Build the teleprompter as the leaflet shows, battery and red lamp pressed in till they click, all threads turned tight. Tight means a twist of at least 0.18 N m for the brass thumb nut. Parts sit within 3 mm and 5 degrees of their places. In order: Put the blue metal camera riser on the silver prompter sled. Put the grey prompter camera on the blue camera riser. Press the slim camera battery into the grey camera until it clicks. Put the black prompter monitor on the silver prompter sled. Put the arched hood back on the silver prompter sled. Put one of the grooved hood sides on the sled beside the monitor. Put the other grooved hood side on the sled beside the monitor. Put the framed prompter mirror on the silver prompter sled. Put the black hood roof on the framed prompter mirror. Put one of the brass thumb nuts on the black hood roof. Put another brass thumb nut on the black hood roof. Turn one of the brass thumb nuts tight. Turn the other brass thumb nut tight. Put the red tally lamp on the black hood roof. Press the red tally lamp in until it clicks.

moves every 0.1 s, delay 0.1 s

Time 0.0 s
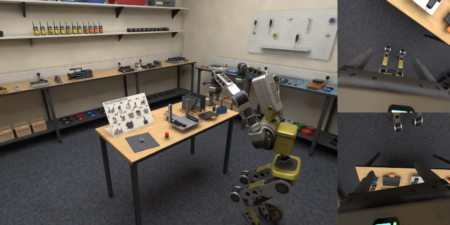C524 R640636665500600500443500418110e706609667 L579639617500600500557500582110e604608554

hold
R500498500 L500498500
R500494500e500494500 L500494500e500494500
R500489500e500488500 L500489500e500488500
R500484500e500483500 L500484500e500482499
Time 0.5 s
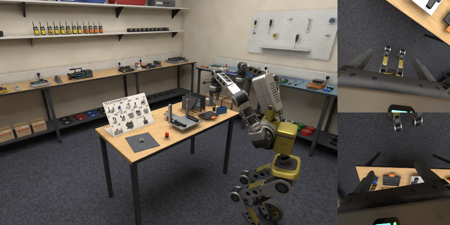C524 R640634665500600500443500418110e706609667 L579637617500600500557500582110e604608554

R500479500e500480500 L500479500e500480500
R500475500e499478499 L500475500e500479502
R500474500e498478499 L500474500e501480503
R500477500e499479499 L500477500e500480502
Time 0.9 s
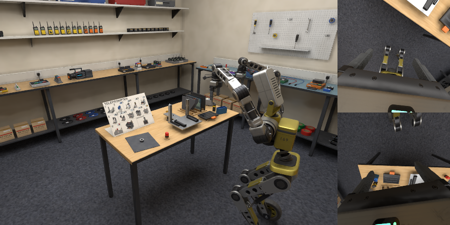C524 R640624665500600500443500418110e706600667 L579627617500600500557500582110e604599554

R500480500e500480500 L500480500e500480500
R500481500e500480501 L500482500e500480499
R500480500e500480500 L500481500e500480500
R500481500e501480500 L500481500e500480500
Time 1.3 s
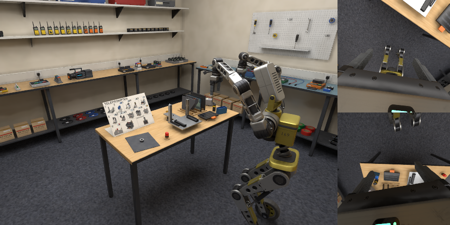C524 R640615665500600500443500418110e705591667 L579618617500600500557500582110e604590555

R500480500e500480500 L500480500e500480500
R500481500e501480501 L500480500e500480500
R500481500e500480501 L500480500e500480500
R500480500e500480500 L500480500e500480500
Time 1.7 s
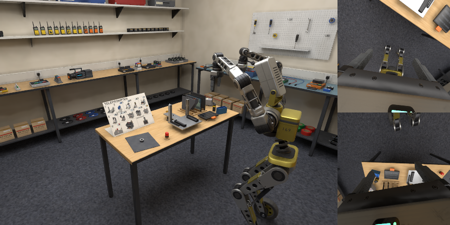C524 R640606665500600500443500418110e705582667 L579609617500600500557500582110e604582555

R500480500e500480500 L500480500e500480500
R500479500e500480500 L500480500e500480500
R500479500e500480500 L500480500e500480500
R500481500e501480500 L500481500e500480500
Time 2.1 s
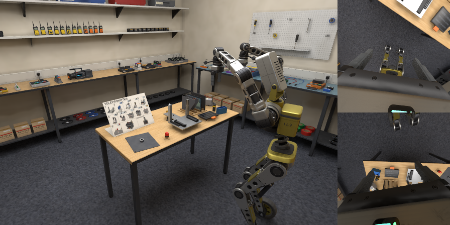C524 R640597665500600500443500418110e705573667 L579600617500600500557500582110e604573555

R500481500e501480500 L500481500e500480500
R500481500e501480500 L500481500e500480499
R500484500e502481501 L500484500e499480498
R500490500e502485502 L500489500e499483497
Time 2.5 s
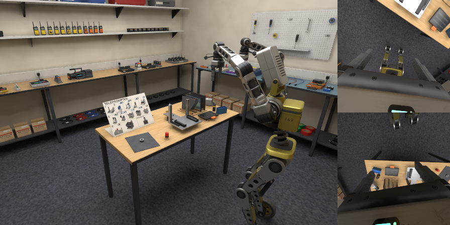C524 R640589665500600500443500418110e705564667 L579592617500600500557500582110e604564555

R500495500e501492501 Le499491498
hold
hold
hold
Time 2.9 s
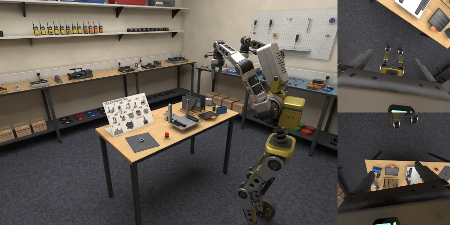C524 R640587665500600500443500418110e706560667 L579590617500600500557500582110e603559554

L500499500
hold
B504500500
R500500500 B513500500
B524500500
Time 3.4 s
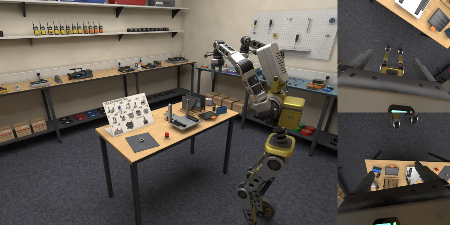C524 R639587666500600500443500418110e706560667 L579589617500600500557500582110e603560554

B534500500
B543500500
B551500501
B557500501
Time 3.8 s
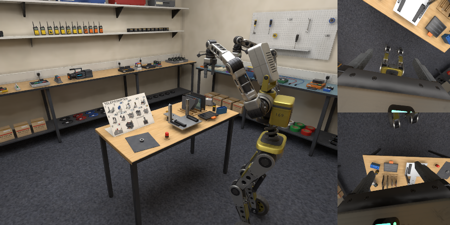C524 R626587675500600500443500418110e694560675 L565590627500600500557500582110e592560562

B562500500
B565500500
B566500500
B566500501
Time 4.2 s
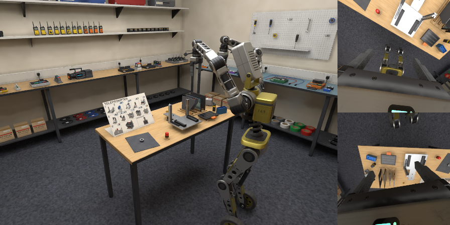C524 R603587691500600500443500418110e672560690 L542590642500600500557500582110e570560577

B565500501
B561500500
B555500500
B548500500
